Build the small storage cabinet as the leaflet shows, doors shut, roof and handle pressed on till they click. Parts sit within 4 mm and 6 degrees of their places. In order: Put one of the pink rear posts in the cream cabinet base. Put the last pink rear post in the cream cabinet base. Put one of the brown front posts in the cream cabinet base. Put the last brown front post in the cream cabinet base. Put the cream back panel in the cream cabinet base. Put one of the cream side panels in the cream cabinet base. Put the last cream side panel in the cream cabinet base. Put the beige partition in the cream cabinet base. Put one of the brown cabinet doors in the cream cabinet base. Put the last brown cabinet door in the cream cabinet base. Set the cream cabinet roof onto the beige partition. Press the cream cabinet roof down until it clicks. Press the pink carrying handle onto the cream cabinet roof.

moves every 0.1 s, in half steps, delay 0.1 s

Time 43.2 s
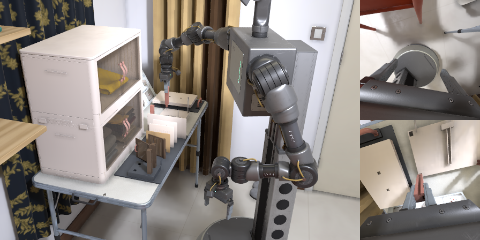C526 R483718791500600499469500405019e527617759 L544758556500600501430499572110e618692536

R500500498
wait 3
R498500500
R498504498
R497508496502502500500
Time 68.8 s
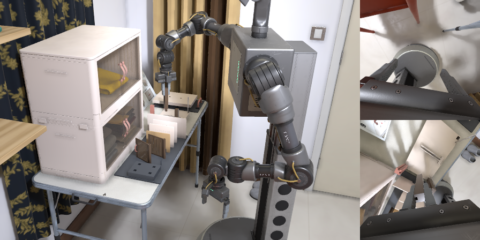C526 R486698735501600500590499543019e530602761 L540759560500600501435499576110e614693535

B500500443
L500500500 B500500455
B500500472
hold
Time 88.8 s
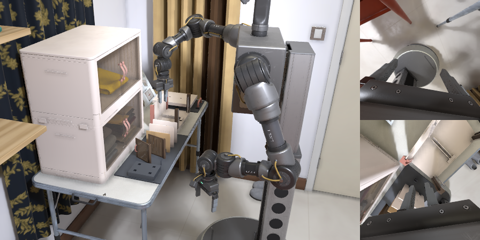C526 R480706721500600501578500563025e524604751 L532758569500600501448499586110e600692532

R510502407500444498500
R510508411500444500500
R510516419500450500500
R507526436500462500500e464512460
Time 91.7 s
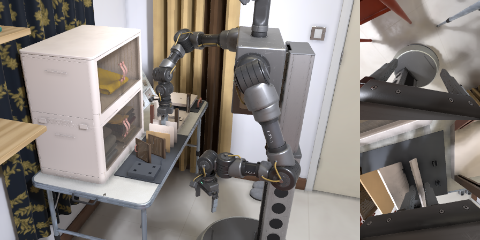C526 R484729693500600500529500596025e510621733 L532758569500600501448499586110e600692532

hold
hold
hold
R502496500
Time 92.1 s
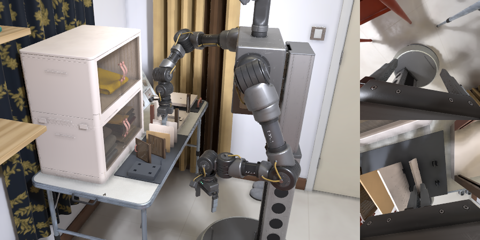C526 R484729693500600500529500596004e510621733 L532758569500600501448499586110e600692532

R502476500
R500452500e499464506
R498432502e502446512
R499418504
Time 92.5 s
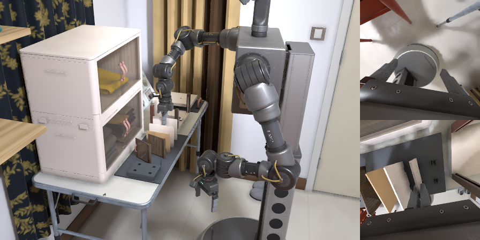C526 R484723693500600500529500596004e510617734 L532758569500600501448499586110e600692532

R500408510
R499406516
R498408533
R499418549
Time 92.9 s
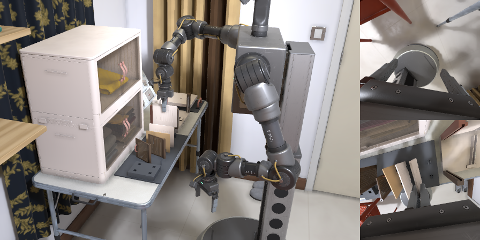C526 R483704696500600500529500596004e512604738 L532758569500600501448499586110e600692532

R498434567500502500500e544452541
R497452584e546462539
R494464592
R494474592500502500500
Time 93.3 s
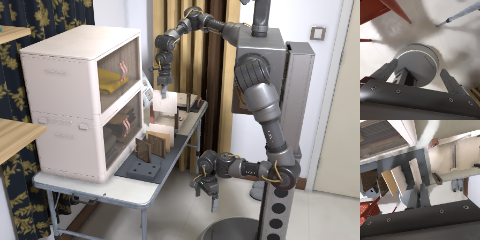C526 R483691711500600500530500596004e521594747 L532758569500600501448499586110e600692532

R498486578
R497496562
R497506541
R498512523
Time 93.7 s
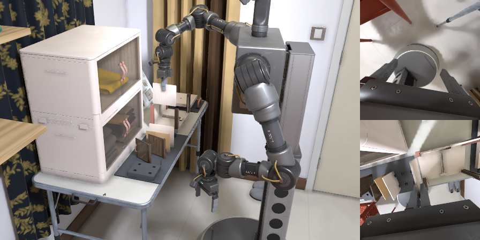C526 R482689727500600499530501595004e529592753 L532758569500600501448499586110e600692532

R499512508
R500508502
R500504500
hold
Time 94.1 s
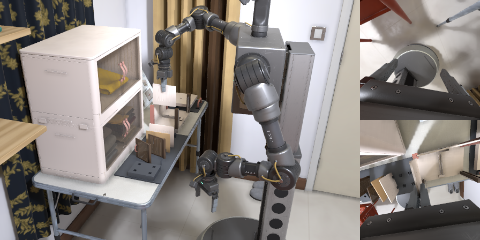C526 R482691728500600500530500595004e530594754 L532758569500600501448499586110e600692532

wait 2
R500502498
R500506498
R502510498
R502510498500502500500
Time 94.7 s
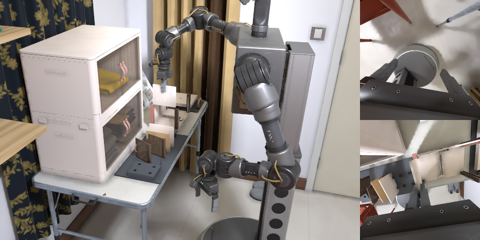C526 R481692728500600500530500595004e529594754 L532758569500600501449499586110e600692532

R500512500
R500512500
R500512500
R500510500
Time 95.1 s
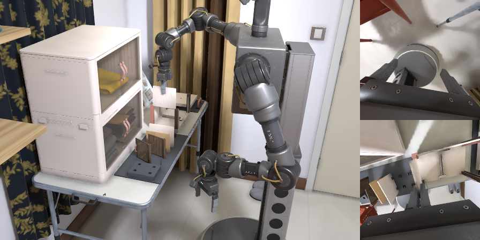C526 R482694728500600500531500595004e529596754 L532758569500600501449499586110e600692532

R500510500
R500510500
R500508500
hold
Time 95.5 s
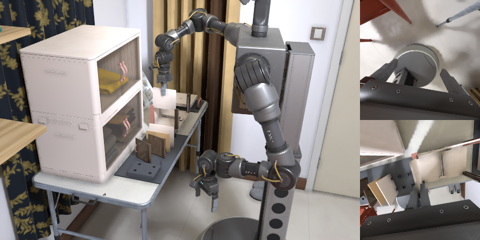C526 R481697728500600500531500595004e529597754 L532758569500600501448499586110e600692532

hold
hold
R502518500
R502536500
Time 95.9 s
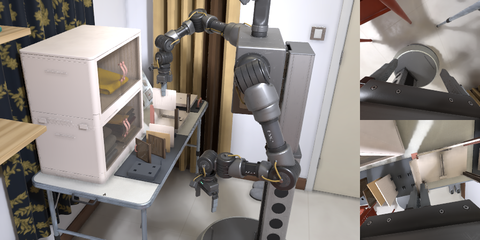C526 R481697728500600500531500595004e528598754 L532758569500600501448499586110e600692532

R500548500e486522490
R498550500e486522490
R500550498e488530490
R502550498
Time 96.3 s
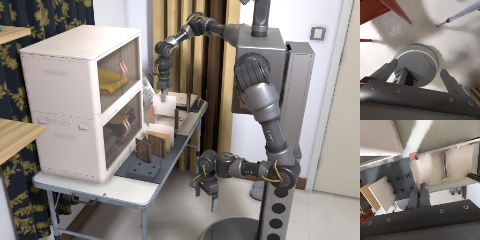C526 R481707728500600500531500595004e526602752 L532758569500600501448499586110e600692532

R500550500
R500550500500500500500
R500546500
R500540500e497542496
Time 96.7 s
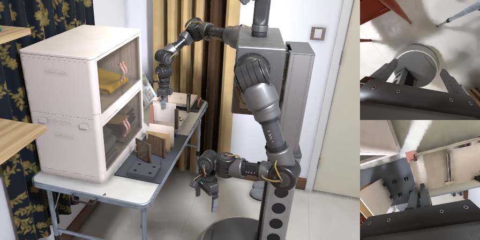C526 R482718728500600500531500595004e524609751 L532758569500600501448499586110e600692532

R500528500
R502520500
R500514500
R500514500
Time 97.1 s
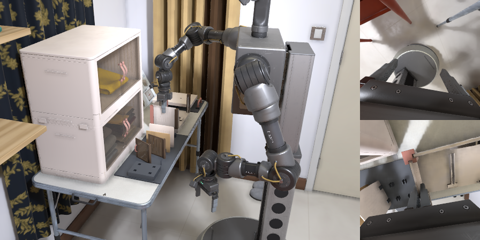C526 R482724728500600500531500595004e524615750 L532758569500600501448499586110e600693532

R500508500
hold
hold
R500500500
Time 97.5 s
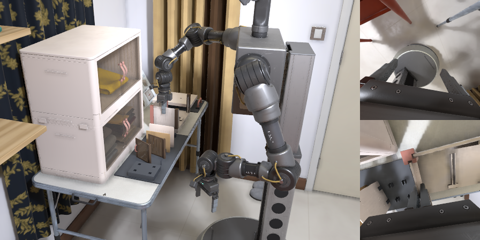C526 R482725728500600500531500595004e524616750 L532758569500600501449499586110e600693532

hold
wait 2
R500500500500500500514
hold
hold
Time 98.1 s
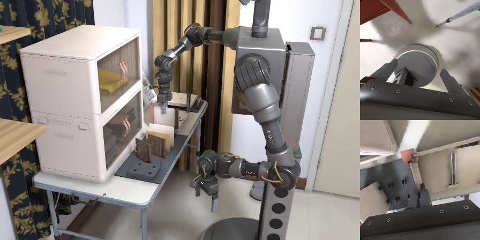C526 R482725728500600500531500595004e524616750 L532758569500600501448499586110e600693532

hold
hold
R500484500
R500462500
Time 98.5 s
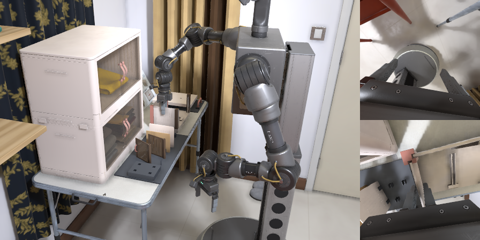C526 R482725728500600500531500595018e524616750 L532758569500600501448499586110e600693532

R501440496
R504428489500500500503
R510424474
R515430459500500500505
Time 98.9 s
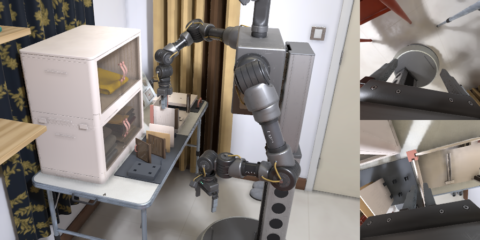C526 R482714727500600500531500595018e526610752 L532758569500600501448499586110e600693532

R519446436
R520468419500498498500e473476476
R516484406e459486465
R508494399500498498503
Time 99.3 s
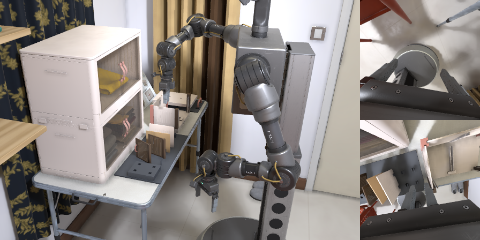C526 R486703715499600500531500595023e525603751 L532758569500600501448499586110e600693532

R494502399
R482508402
R474516409
R469526420
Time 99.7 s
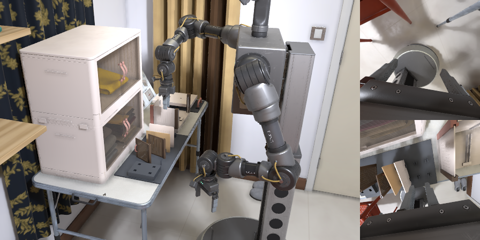C526 R485702694500600500530500595026e513604739 L532758569500600501448499586110e600693532

R475538439
R483548460
R491546481
R495536493e494520487
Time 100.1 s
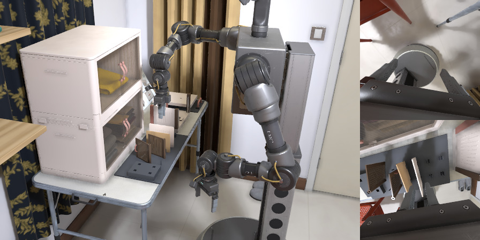C526 R480710681501600500530500595026e505611728 L532758569500600501449499586110e600693532

R498522498
R500512500
hold
hold
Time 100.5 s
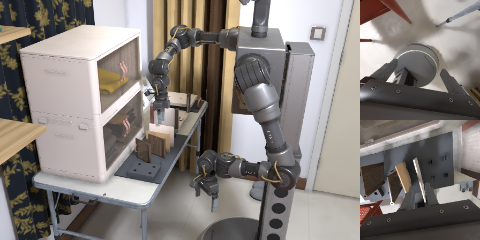C526 R479715680500600500530500595026e504614726 L532758569500600501448499586110e600693532

R500500500
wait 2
R500510500500498500500
R500522500
R502530502
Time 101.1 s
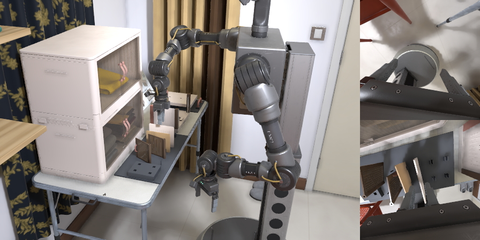C526 R479717680500600500529500596026e504615725 L532758569500600501448499586110e600693532

R502530502
R500528500
R500528500
R502528500
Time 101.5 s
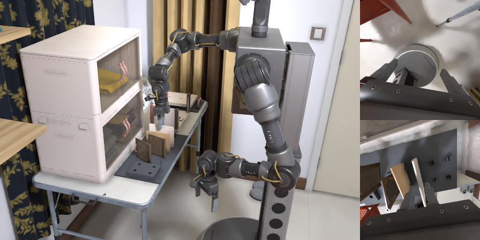C526 R479723680500600500529500596026e504619724 L532758569500600501448499586110e600693532

R500528502
R500522500
R500518500500498502500
hold
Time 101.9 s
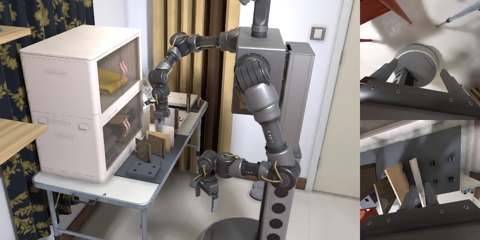C526 R480728680500600500529500596026e504623724 L532758569500600501448499586110e600693532

R500502500500500500500
hold
R500500500500500500474
hold
hold
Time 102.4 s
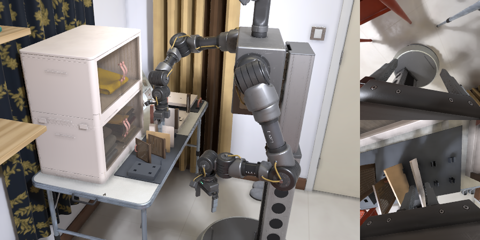C526 R480729680500600500528500596019e504624723 L532758569500600501449499586110e600693532

hold
hold
hold
R502486500
R502462500
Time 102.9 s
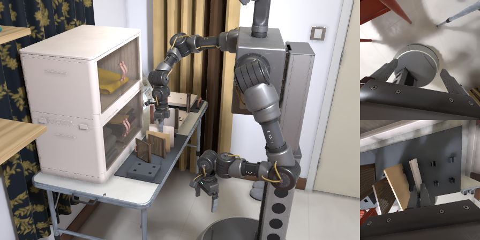C526 R480729680500600500528500596004e504624723 L532758569500600501448499586110e600693532

R500438502
R500420502e498440511
R501410508
R503402518
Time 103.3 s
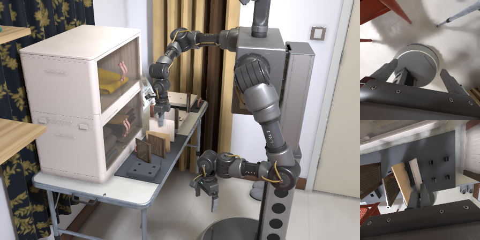C526 R480718681500600500528500596004e504616726 L532758569500600501449499586110e600693532

R506402533
R509410551
R514424569
R517440582
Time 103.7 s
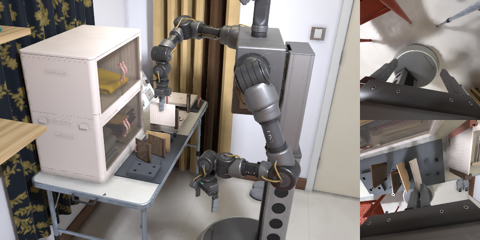C526 R481698687499600500528500596004e509601734 L532758569500600501448499586110e600692532

R519454594e562462562
R520466602
R521474604
R521480608
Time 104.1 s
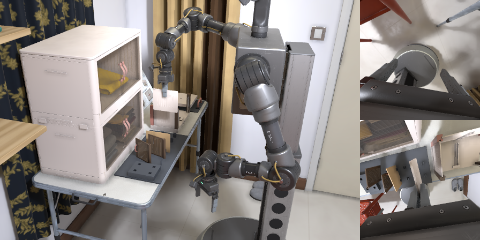C526 R485687706500600500528500596004e522594747 L532758569500600501448499586110e600693532

R522484610
R522488610502502500500
R522490610e564494537
R521490608
